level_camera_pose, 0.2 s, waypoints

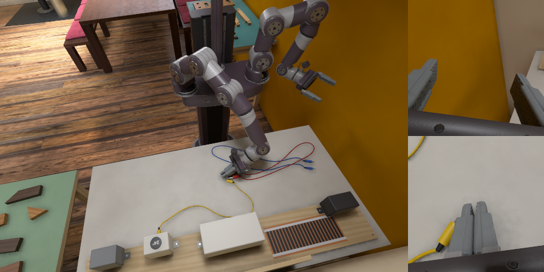R 57 877 435, -72 64 -26, -35 -1 94, 5. L 534 639 727, 68 7 -73, -69 40 -60, 94. Base. Camera 897, -4 79 61, 100 5 0
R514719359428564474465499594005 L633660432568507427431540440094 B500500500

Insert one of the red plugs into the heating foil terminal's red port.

R514719359428564473465499594000
